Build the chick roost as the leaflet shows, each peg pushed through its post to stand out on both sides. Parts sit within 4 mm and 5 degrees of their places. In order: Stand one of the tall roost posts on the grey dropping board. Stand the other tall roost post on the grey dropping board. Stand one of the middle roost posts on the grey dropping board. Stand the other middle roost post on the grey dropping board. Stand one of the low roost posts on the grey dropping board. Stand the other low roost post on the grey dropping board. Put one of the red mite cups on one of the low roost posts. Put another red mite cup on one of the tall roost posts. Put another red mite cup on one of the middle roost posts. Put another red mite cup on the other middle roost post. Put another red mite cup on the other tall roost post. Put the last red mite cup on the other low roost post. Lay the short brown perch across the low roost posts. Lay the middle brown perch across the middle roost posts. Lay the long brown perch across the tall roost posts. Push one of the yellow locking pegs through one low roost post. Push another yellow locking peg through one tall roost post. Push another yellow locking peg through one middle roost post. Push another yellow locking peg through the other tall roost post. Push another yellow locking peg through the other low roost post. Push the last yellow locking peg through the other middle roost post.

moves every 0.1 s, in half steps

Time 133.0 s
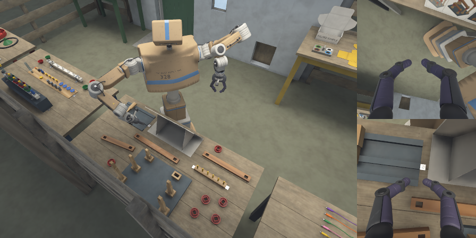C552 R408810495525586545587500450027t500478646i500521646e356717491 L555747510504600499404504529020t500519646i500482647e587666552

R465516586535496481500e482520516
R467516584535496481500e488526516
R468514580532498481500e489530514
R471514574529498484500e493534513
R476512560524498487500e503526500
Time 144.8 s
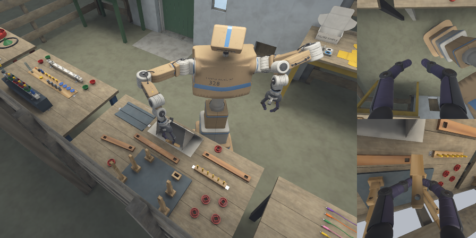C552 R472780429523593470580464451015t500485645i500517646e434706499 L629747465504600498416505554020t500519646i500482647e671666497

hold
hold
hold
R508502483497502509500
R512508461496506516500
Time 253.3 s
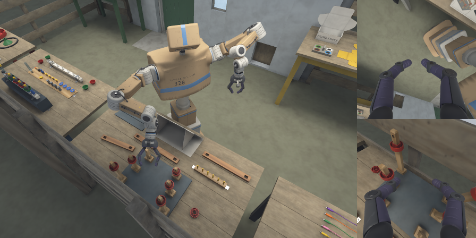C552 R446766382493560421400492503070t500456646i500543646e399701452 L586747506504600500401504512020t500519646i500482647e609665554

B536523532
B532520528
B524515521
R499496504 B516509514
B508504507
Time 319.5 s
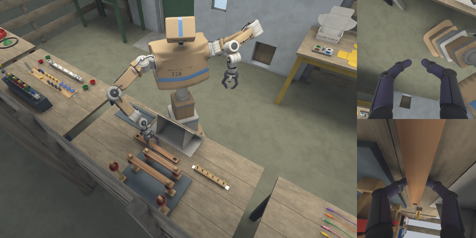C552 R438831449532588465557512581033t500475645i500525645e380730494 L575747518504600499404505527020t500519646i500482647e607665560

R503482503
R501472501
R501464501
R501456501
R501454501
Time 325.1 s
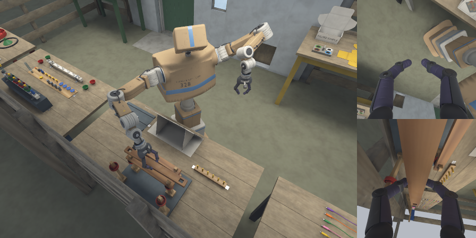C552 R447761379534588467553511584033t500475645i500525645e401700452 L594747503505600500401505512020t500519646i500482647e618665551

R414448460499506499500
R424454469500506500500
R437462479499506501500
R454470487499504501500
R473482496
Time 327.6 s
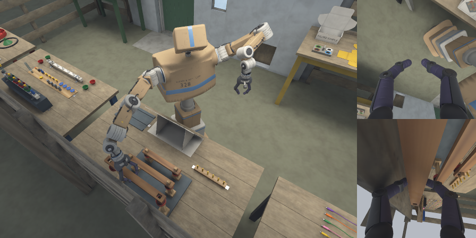C552 R423760362533588466556511582033t500475645i500525645e421701442 L594747503505600500401505512020t500519646i500482647e619665551

R502506507
R500508506
R502494507
R500490506
hold
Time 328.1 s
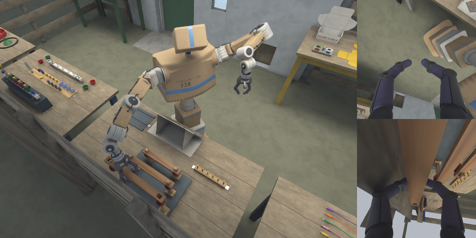C552 R423760362533588465556511582033t500476645i500525645e421701442 L594747503505600500401505512020t500519646i500482647e618665551

hold
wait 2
R502492507
R502488507
R503488506
hold
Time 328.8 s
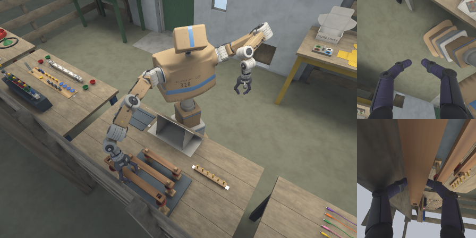C552 R423759362533588466556511582033t500476645i500525645e421701442 L594747503505600500401505512020t500519646i500482647e618665551

hold
hold
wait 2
R500496508
hold
hold
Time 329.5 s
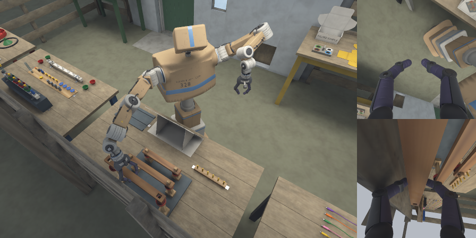C552 R423759362533588466556511582033t500476645i500525645e421700442 L594747503505600500401505512020t500519646i500482647e619665551

hold
R502498507
R502502507
R502506507
R502506507t500531486i500453474
R502506507
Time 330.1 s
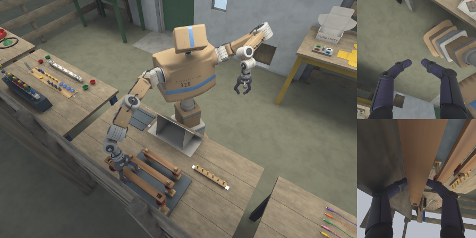C552 R423761362533588465556511582033t500476645i500525645e421701442 L594747504505600499401505512020t500519646i500482647e619665551

R502508507
R500508506
R502506507
R502506507
R502494507
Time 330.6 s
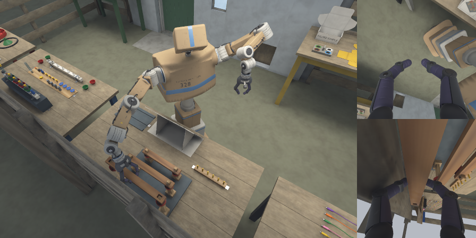C552 R423764362533588465556511582033t500476645i500525645e420702442 L594747503505600500401505512020t500519646i500482647e618665551

hold
hold
hold
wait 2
R500490506
R500486506
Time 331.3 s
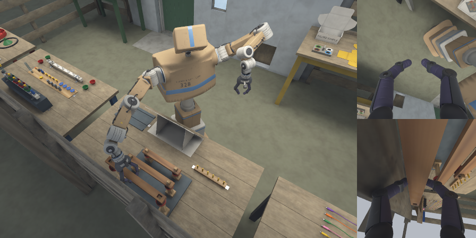C552 R423763362533588466556511582033t500476645i500525645e420702442 L594747503505600500401505512020t500519646i500482647e618665551

R502482507
R502482507
R502484507
R503486506
hold
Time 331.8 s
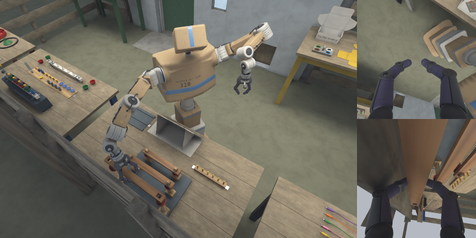C552 R423760362533588466556511582033t500476645i500525645e421700442 L594747503505600500401505512020t500519646i500482647e618665551

hold
hold
hold
hold
R499498507
R497502509
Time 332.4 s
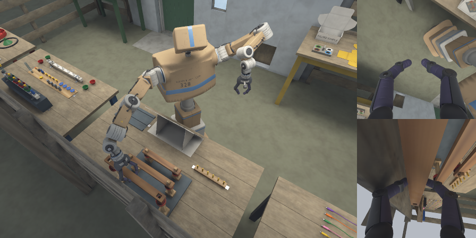C552 R423760362533588466556511582033t500476645i500525645e421700442 L594747503505600500401505512020t500519646i500482647e619665551

R496504510
R497504509
R499504507
R500508506
R500496506
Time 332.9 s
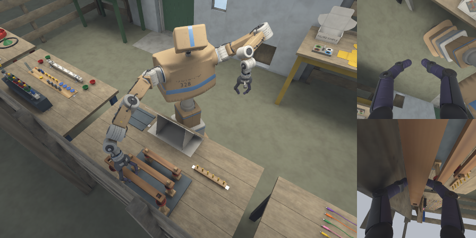C552 R422761363533588465556512582033t500476645i500526645e420701442 L594747504504600499401505512020t500519646i500482647e618665551

R500490506
hold
hold
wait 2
R500492506
R500488506
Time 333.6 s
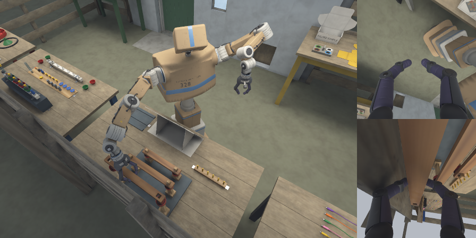C552 R422761362533588465556511582033t500476645i500526645e420701442 L594747503505600500401505512020t500519646i500482647e618665551

R500488506
hold
R503494508
hold
hold
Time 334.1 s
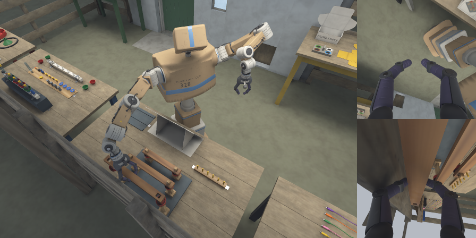C552 R422760362533588466556511582033t500476645i500525645e420700442 L594747503505600500401505512020t500519646i500482647e619665551

R503494506
R504494504
R507496504
R507496504
R507496504
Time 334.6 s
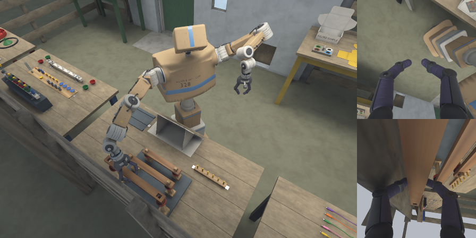C552 R423759362533588466556511582033t500476645i500525645e421700442 L594747503505600500401505512020t500519646i500482647e619665551

R507496504
hold
Ri500453472
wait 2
R502498507
R500502506
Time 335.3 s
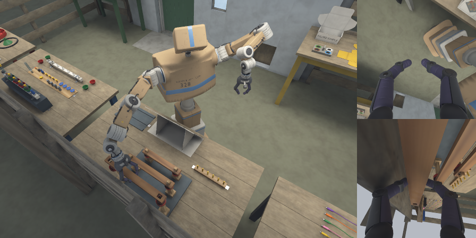C552 R423760362533588466556511582033t500476645i500525645e421701442 L594747503505600500401505512020t500519646i500482647e619665551

R500506506
R500506506
R502496507
hold
hold
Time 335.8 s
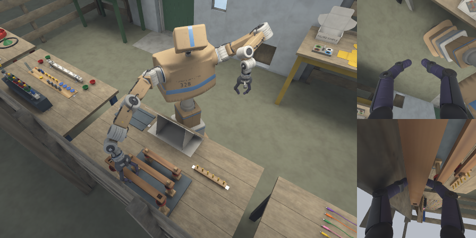C552 R423760362533588465556511582033t500476645i500525645e421701442 L594747503505600500401505512020t500519646i500482647e618665551

hold
hold
hold
R502490507
R500486506
R503488506
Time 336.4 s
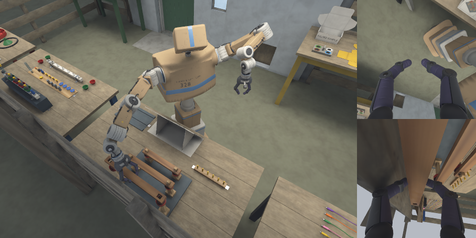C552 R423760361533588466556511582033t500476645i500525645e421701442 L594747503505600500401505512020t500519646i500482647e618665551

hold
hold
R502494507
hold
hold
R502496507
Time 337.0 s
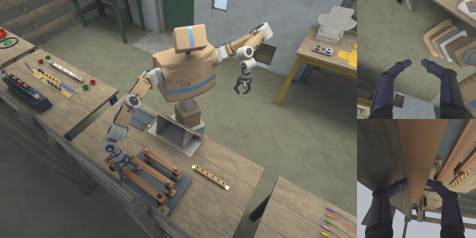C552 R423759361533588466556511582033t500476645i500525645e422700442 L594747503505600500401505512020t500519646i500482647e619665551

R500498508
R499502507501500501500
R497504506
R499504507
R502496507
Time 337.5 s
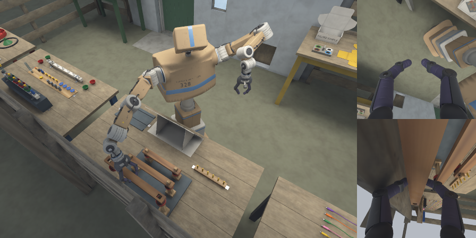C552 R423760362532588466556511582033t500476645i500525645e422701442 L594747504505600499401505512020t500519646i500482647e619665551

hold
R500494506
hold
hold
hold
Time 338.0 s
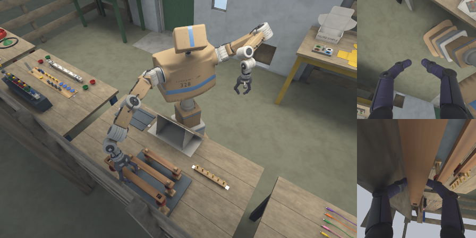C552 R423760362532588466556511582033t500476645i500525645e422701442 L594747503505600500401505512020t500519646i500482647e618665551

R500492506
R500488506
R502488507500500497500
hold
hold
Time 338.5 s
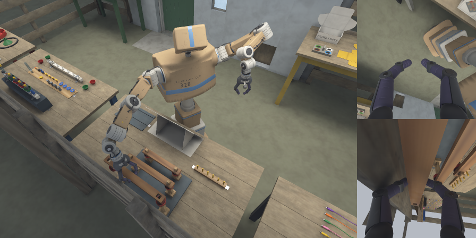C552 R422759362533588466556510582033t500476645i500525645e422701442 L594747503505600500401505512020t500519646i500482647e619665551

hold
R503496508
R505500510
R505502510
R505502510
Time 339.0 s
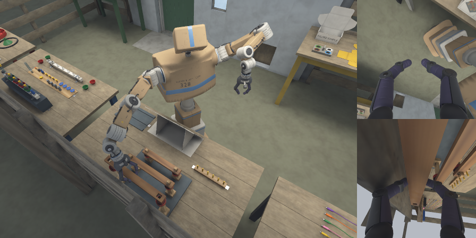C552 R423760362534588466556510582033t500476645i500525645e421701442 L594747503505600500401505512020t500519646i500482647e619665551

R505502510
R503504508
R502506507
R502508507
R502506507
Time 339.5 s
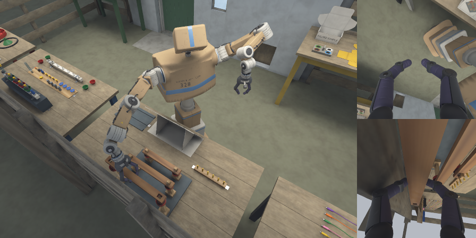C552 R423762362534588466556510582033t500476645i500525645e420701442 L594747503505600500401505512020t500519646i500482647e619665551

R502506507
R502506507
R502506507
R502506507
R502508507
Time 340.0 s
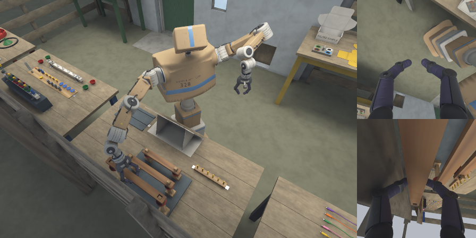C552 R423765362534588466556510582033t500476645i500525645e420703442 L594747503505600500401505512020t500519646i500482647e619665551

R502508507
R502506507
R502506507
R502506507
R503506506
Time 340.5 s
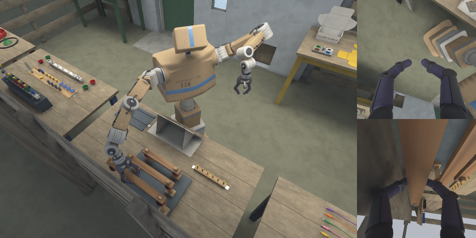C552 R423768362534588466556510582033t500476645i500525645e419704442 L594747503505600500401505512020t500519646i500482647e619665551

R503506506
R502506507
R502506507
R502506507
R502506507
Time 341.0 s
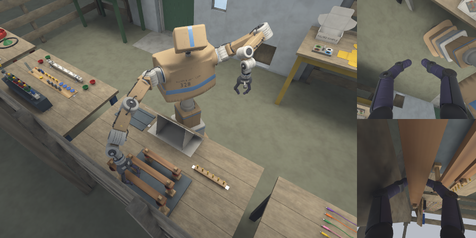C552 R423771362534588466556510582033t500476645i500525645e419706442 L594747503505600500401505512020t500519646i500482647e619665551

R502506507
R502506507
R503504506
hold
R502498507
hold
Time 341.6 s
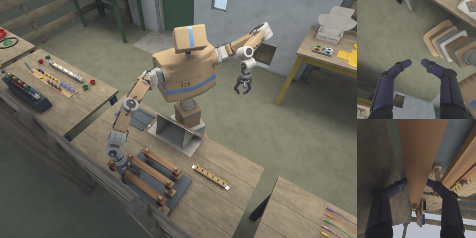C552 R423772362534588466556510582033t500476645i500525645e418707442 L594747503505600499401505512020t500519646i500482647e619665551

hold
Rt500516495i500473490
Rt500500501i500499500
Rt500498500i500502500
hold
R503500506496500504500t500500499
R506498511490500507500t500498500i500502500
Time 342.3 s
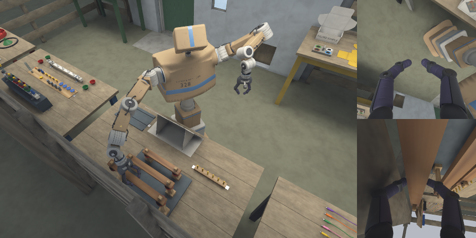C552 R423773362532588465556512582039t500473645i500528646e417707442 L594747503505600500401505512020t500519646i500482647e618665551

R506486514485500510500t500494501i500505501
R503470511482500513500t500493501
R506456511483500512500t500496501
R510450515487500507500
R516448524
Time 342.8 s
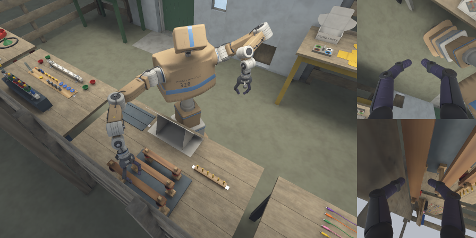C552 R425765365524585453555528579050t500467646i500533647e401705451 L594747503504600500401505512020t500519646i500482647e619665551

R522456532
R521468531
hold
R503494508
hold
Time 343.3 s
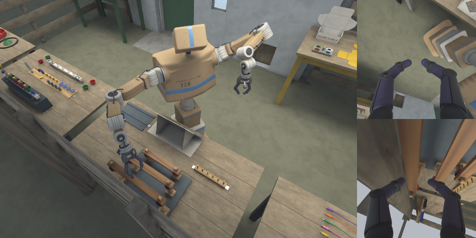C552 R427760369524585453555528579050t500467646i500533647e397703454 L594747503505600500401505512020t500519646i500482647e618665550

hold
hold
R523506514500498497500t500504500i500497500
R547518523500498494500t500512500i500488500
R569528532503496491500t500513500
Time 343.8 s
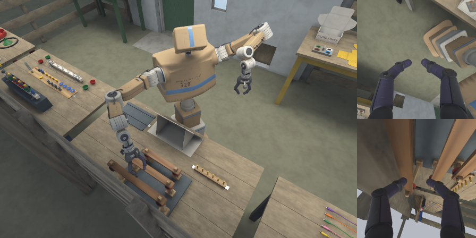C552 R434763371527585454555526580036t500474646i500527647e396704454 L594747503505600500401505512020t500519646i500482647e619665551

R584534539503496489500t500502500i500495500
R590534541502496486500t500510497i500486496
R593532544502498486500t500503500i500496500
R593530544502498486500t500512496i500486495
R596526544502500486500t500499501i500502502
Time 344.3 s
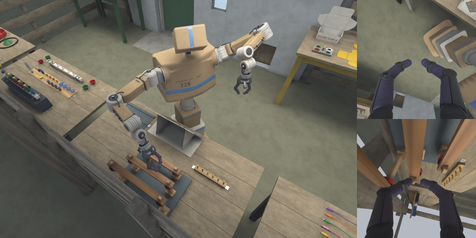C552 R457772381537582456555518581011t500485644i500513644e396709454 L594747503505600500401505512020t500519646i500482647e618665551

R597526546504500484500t500497501
R597524546504500484500
R596526544502500486500i500503501
R596528544502498486500
R592532543502498486500
